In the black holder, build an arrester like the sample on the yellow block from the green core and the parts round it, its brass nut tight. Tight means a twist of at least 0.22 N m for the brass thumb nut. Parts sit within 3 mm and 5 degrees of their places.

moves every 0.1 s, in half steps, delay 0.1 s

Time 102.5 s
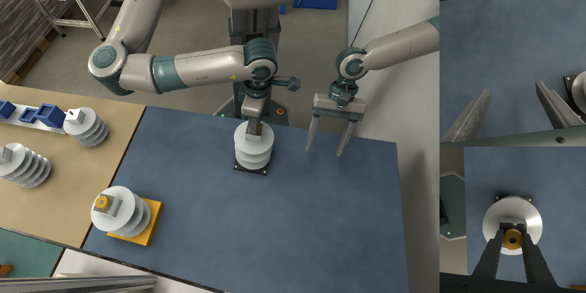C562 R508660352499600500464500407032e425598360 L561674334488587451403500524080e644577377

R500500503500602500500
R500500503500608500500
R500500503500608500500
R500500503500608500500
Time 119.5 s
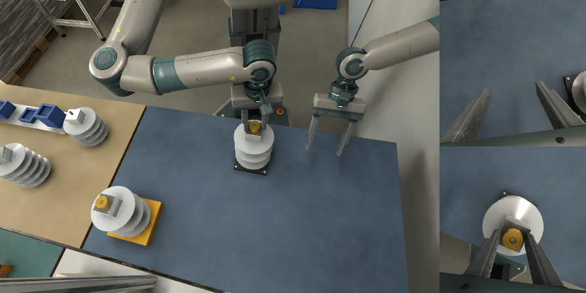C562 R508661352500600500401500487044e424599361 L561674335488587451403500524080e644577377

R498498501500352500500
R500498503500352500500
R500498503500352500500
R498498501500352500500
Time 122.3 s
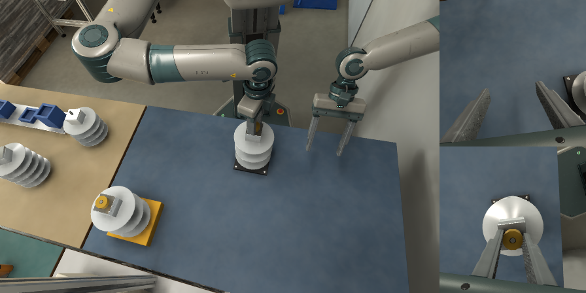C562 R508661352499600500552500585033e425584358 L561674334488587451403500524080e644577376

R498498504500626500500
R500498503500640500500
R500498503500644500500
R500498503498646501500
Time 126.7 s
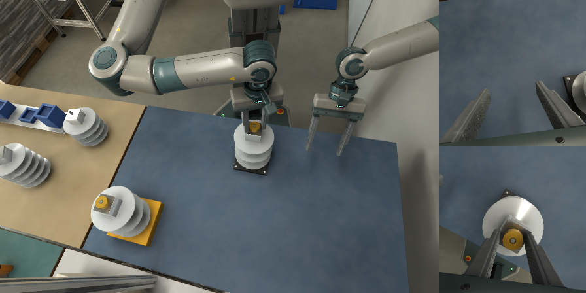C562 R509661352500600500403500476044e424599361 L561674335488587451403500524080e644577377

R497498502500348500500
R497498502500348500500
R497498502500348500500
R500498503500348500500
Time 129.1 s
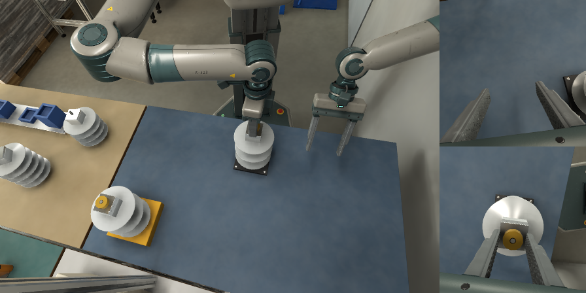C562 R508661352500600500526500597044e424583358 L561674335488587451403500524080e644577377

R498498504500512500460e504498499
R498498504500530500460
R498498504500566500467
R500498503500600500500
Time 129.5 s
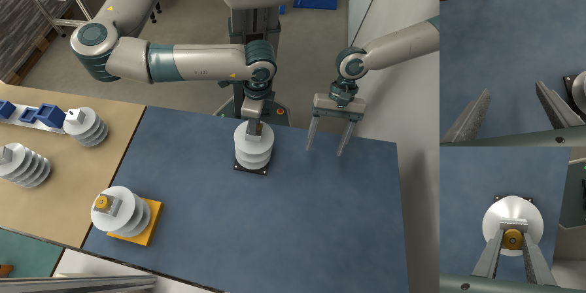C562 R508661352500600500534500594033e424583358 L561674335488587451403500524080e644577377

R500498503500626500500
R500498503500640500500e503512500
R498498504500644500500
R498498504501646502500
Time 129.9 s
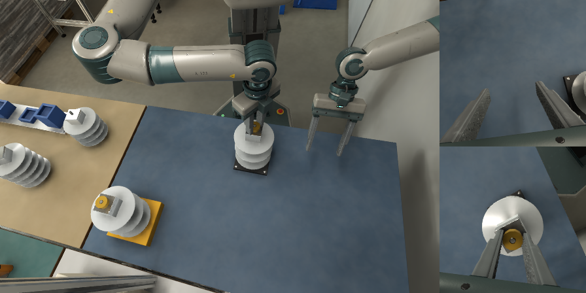C562 R508661352500600500583500555033e424585359 L561674335488587451403500524080e644577376

R498498504501646502500
R498498504501646502500
R498498504498646501500
R500498503500646503500e504512499
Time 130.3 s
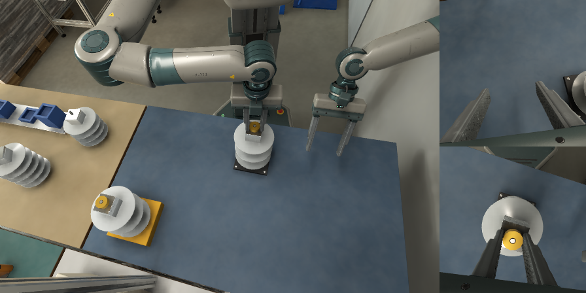C562 R508661352500600500598500481033e424587359 L561674334488587451403500524080e644577377

R500498503500648503500
R500498503501648502500
R498498504500646500500
R498498504500646500500
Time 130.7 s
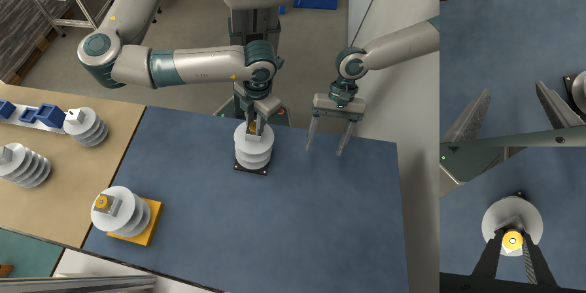C562 R508661352500600500556500417033e424589359 L561674335488587451403500524080e644577377

R498498504500646500500
R500498503500646500500
R500498503500646500500
R500498503500646500500e504518502
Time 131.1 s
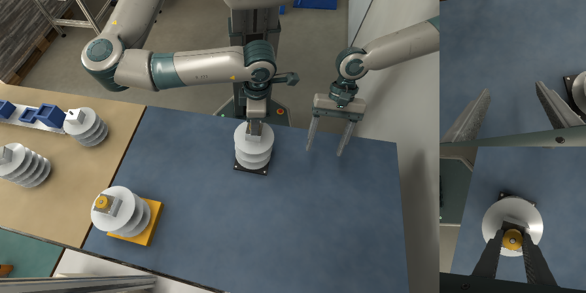C562 R508661352500600500483500402033e424593360 L561674334488587451403500524080e644577377

R500498503500648500500
R500498503500648500500
R500498503500646500500
R498498504500646500500
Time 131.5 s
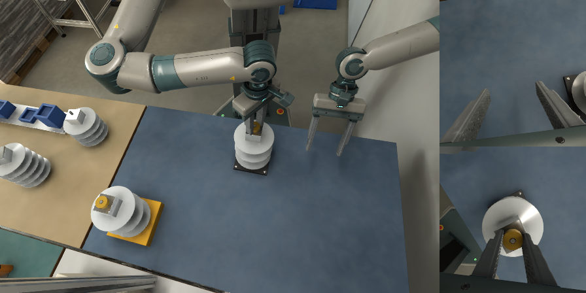C562 R508661352500600500418500442033e424596360 L561674335488587451403500524080e644577377

R498498504500646500500
R500498503500646500500e505520504
R500500503501646502500
R500500503501646502500
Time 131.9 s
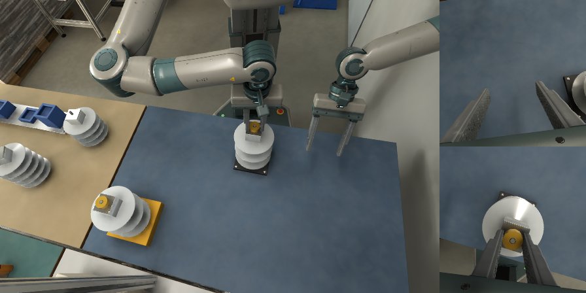C562 R508661352500600500401500516033e424600361 L561674334488587451403500524080e644577377

R498500504500646500500
R498500504500640500500
R498498504500604500500
R498498504501562502500
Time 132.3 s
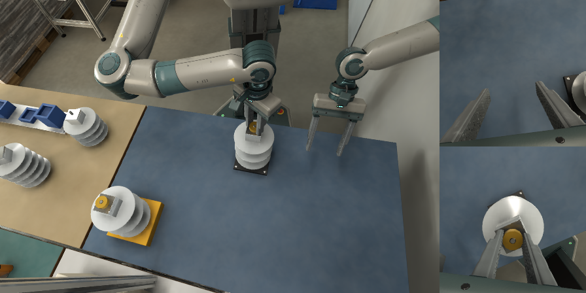C562 R508661352500600500439500579033e425604362 L561674334488587451403500524080e644577377

hold
hold
hold
hold
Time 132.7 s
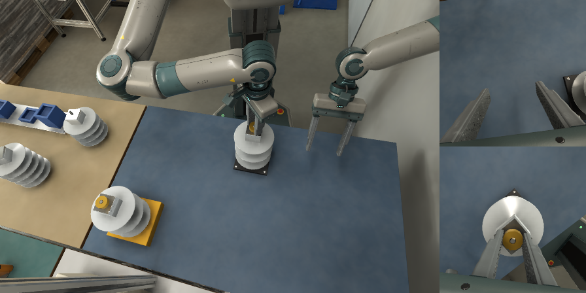C562 R508661352500600500455500589033e425605362 L561674335488587451403500524080e644577377

R500498503500488500511
R500498503500470500500
R498498501500434500500
R498498501500398500500e498476494
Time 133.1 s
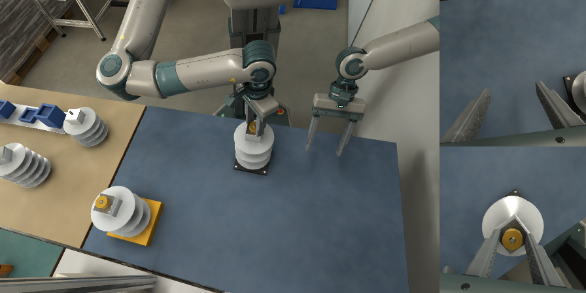C562 R508661352500600500448500585044e425605362 L561674335488586451403500524080e644577377

R498500501500372500500
R498498501500358500500
R498498504500354500500
R498498504500352500500
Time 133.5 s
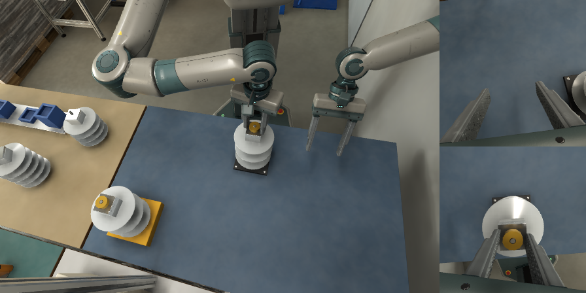C562 R508662352500600500407500536044e425602361 L561674334488587451403500524080e644577377

R498498501500350500500
R498498501500350500500e501474494
R498498501500350500500
R498498501500358500500
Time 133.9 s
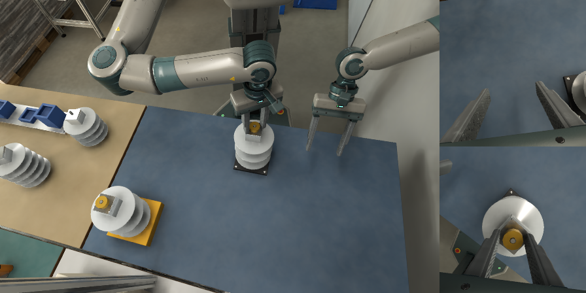C562 R508661352500600500409500459044e424598361 L561674335488587451403500524080e644577377

R500498503500396500500
R500498503501438502500
hold
hold
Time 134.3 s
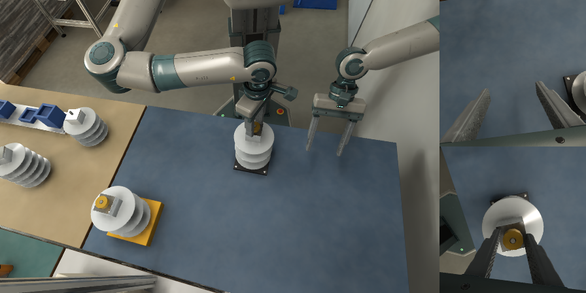C562 R508661352500600500443500418044e424595360 L561674335488587451403500524080e644577377

hold
hold
R497498502499512498460
R497498502499530498460
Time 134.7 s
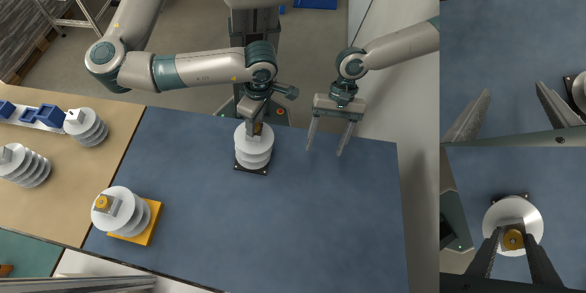C562 R508661352499600500445500416044e425595360 L561674335488587451403500524080e644577376

R497498502500568500460e498504501
R500498503500602500490
R500498503500630500490
R500498503500642500490
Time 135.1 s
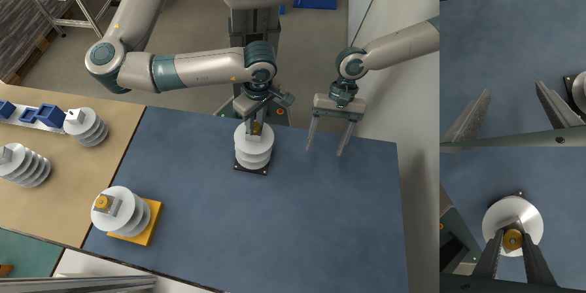C562 R508661352500600500420500440033e424595360 L561674335488587451403500524080e644577377

R500498503500646500500
R498498504498648501500
R498500504498648501500
R498500504498646501500
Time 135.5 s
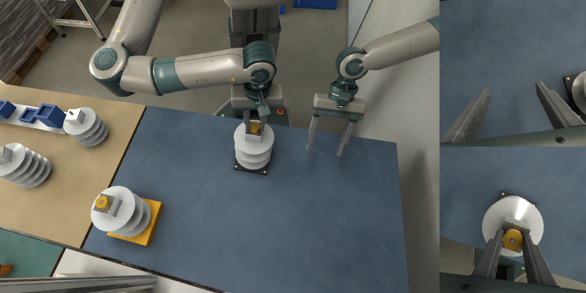C562 R508661352500600500401500513033e424599361 L561674334488587451403500524080e644577377

R500498503500626500500e505520504
R500498503500602500500
R500498503500566500500
hold
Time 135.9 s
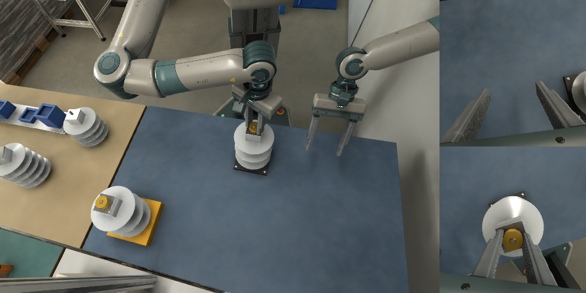C562 R508661352500600500429500570033e425603362 L561674335488587451403500524080e644577377

hold
hold
hold
hold
R498498504500508500500
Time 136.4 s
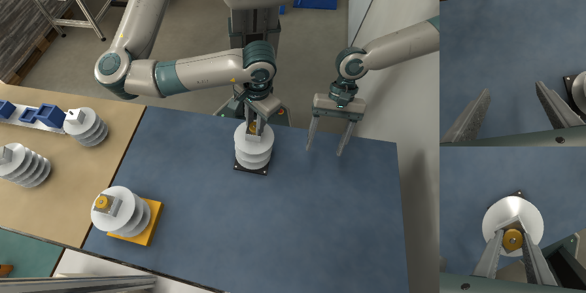C562 R508661352500600500436500577033e425604362 L561674335488587451403500524080e644577377

R498498504500518500500
R498498504500538500500
R500498503500554500500
R500498503500558500500
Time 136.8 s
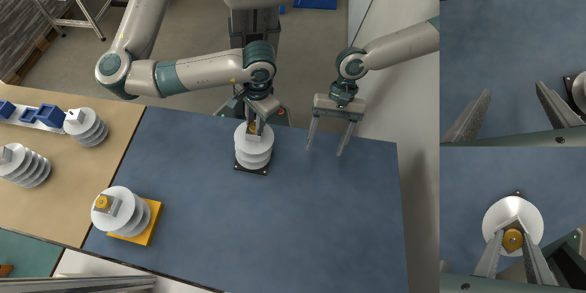C562 R508661352500600500445500583033e425604362 L561674334488587451403500524080e644577377

R500498503500552500500
R500498503500536500500
hold
hold
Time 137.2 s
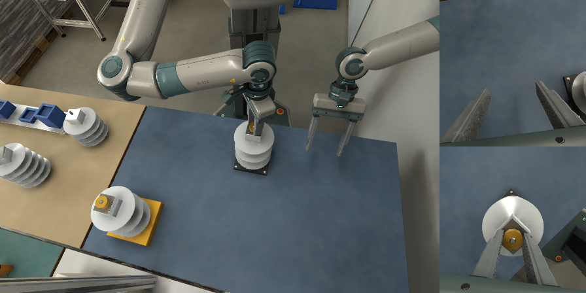C562 R508661352500600500467500594033e425606362 L561674335488587451403500524080e644577377

hold
hold
hold
R497498502500502500540
R497498502500502500540
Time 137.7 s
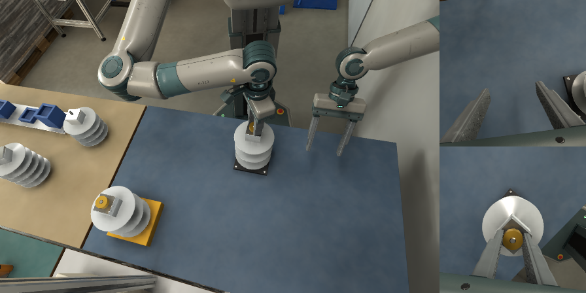C562 R509661352500600500469500595033e425606362 L561674335488587451403500524080e644577377

R497498502500502500538
hold
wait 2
R500488503
R500468503
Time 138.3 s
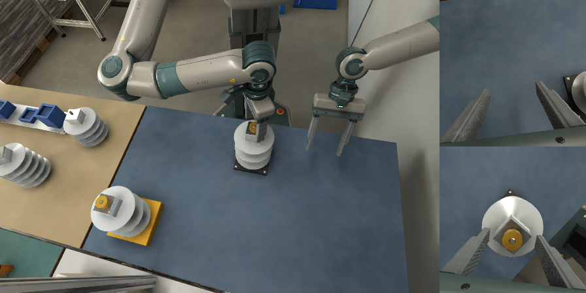C562 R508661352500600500470500595080e425606362 L561674335488587451403500524080e644577377

R500440503e506462488
R495414504e497426482
R480406507e482410486
R457414512e456412498
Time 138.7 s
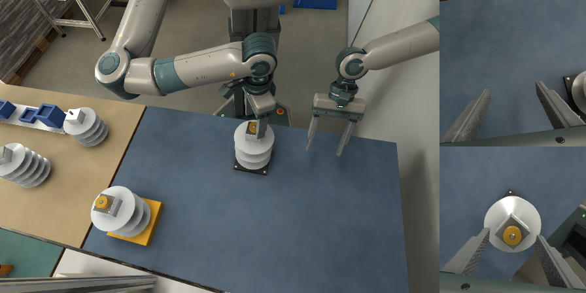C562 R508655352500600500470500595080e425602361 L561674335488587451403500524080e644577377

R431434518e432418513
R409456525e411434528
R406472524e409452535
R418484523e422478535
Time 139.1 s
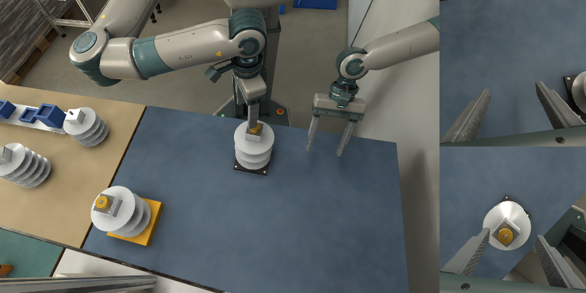C562 R500643354500600500470500595080e417588362 L561674335488587451403500524080e644577377

R442488516e447492526
R467494509e467500517
R485496506e488496507
Re497502502
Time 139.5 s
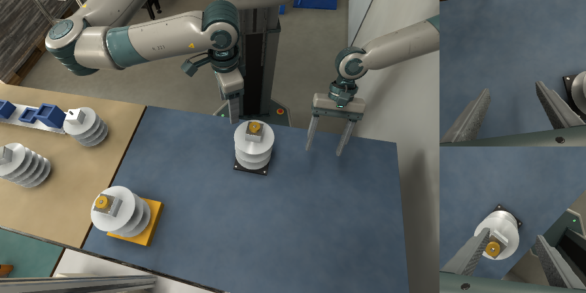C562 R490641356500600500469500595080e406585367 L561674335488587451403500524080e644577377

hold
hold
hold
hold
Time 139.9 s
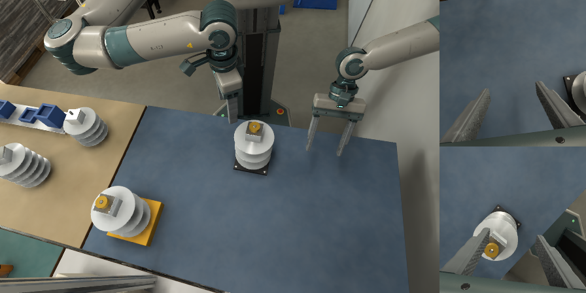C562 R489641357500600500470500595080e406585367 L561674335488587451403500524080e644577376

hold
hold
hold
hold
